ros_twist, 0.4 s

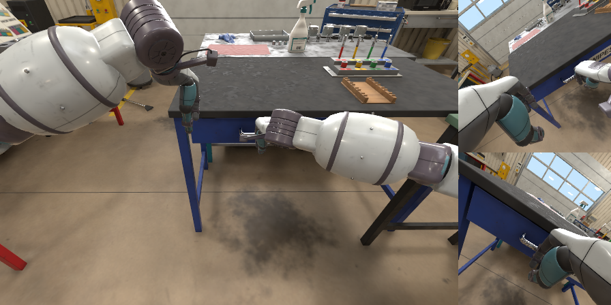R 868 -115 755, 25 0 -97, 97 -1 25, 5, tips 21 45 154, 30 70 155, 6 69 154. L 768 106 927, -6 -1 -100, -100 0 6, 46, tips 21 -25 153, 30 -91 155, 6 -92 154. Base. Head 0 40. Camera 263 0 1235, 77 0 -64, 0 -100 0

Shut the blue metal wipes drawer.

right_twist: {linear: {x: -0.016, y: -0.003, z: -0.001}, angular: {x: 0.00, y: 0.00, z: 0.00}}
right_gripper: {position: 0.024}
right_thumb: {thumb_x: 0.000, thumb_y: -0.021, thumb_z: 0.000}
right_index: {index_x: 0.000, index_y: 0.024, index_z: -0.001}
right_middle: {middle_x: 0.003, middle_y: 0.032, middle_z: 0.001}
left_twist: {linear: {x: -0.004, y: 0.002, z: -0.001}, angular: {x: 0.00, y: 0.00, z: 0.00}}
left_gripper: {position: 0.059}
left_thumb: {thumb_x: 0.000, thumb_y: 0.020, thumb_z: 0.000}
left_index: {index_x: 0.000, index_y: -0.020, index_z: 0.000}
left_middle: {middle_x: 0.000, middle_y: -0.020, middle_z: 0.000}
cmd_vel: {linear: {x: 0.000, y: 0.000}, angular: {z: 0.000}}
head: {pan: 0.00, tilt: 0.00}
